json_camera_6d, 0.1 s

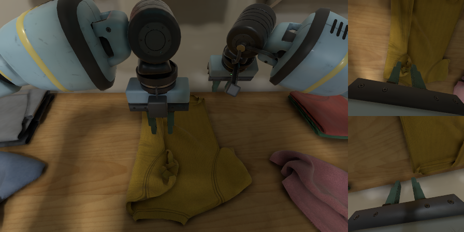R 145 -87 505, 0 34 94, -100 0 0, 29. L -27 27 379, 1 71 70, 100 -1 0, 26. Base. Head 0 45. Camera 404, 0 -71 -71
{"right": {"position": [0.145, -0.087, 0.505], "rotation": [0.001, 0.939, -0.344, -1.000, 0.001, 0.000], "gripper": 0.029}, "left": {"position": [-0.027, 0.027, 0.379], "rotation": [-0.003, -0.704, 0.710, 1.000, -0.007, -0.003], "gripper": 0.026}, "base": [0.000, 0.000, 0.000], "head": [-0.001, 0.785]}

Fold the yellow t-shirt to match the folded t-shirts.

{"right": {"position": [0.145, -0.087, 0.506], "rotation": [0.001, 0.939, -0.344, -1.000, 0.001, 0.000], "gripper": 0.029}, "left": {"position": [-0.027, 0.027, 0.379], "rotation": [-0.003, -0.704, 0.710, 1.000, -0.007, -0.003], "gripper": 0.026}, "base": [0.000, -0.029, -0.002], "head": [-0.001, 0.784]}
